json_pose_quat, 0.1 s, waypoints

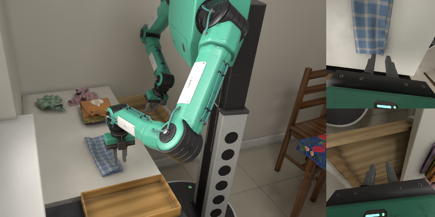R 185 -252 819, 28 -27 -92, 95 22 22, 27. L 390 158 838, -1 0 -100, -99 -15 1, 25. Base. Camera 506 1152 1633, -24 -84 -49, -97 23 7
{"right": {"position": [0.185, -0.252, 0.819], "rotation": [0.198, 0.623, 0.757, -0.017], "gripper": 0.027}, "left": {"position": [0.390, 0.158, 0.838], "rotation": [0.005, 0.758, -0.652, -0.004], "gripper": 0.025}, "base": [0.000, 0.000, 0.000]}

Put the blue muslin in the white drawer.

{"right": {"position": [0.249, -0.195, 0.839], "rotation": [0.141, 0.634, 0.761, -0.003], "gripper": 0.024}, "left": {"position": [0.391, 0.158, 0.838], "rotation": [0.003, 0.758, -0.652, -0.005]}, "base": [0.000, -0.001, -0.001]}
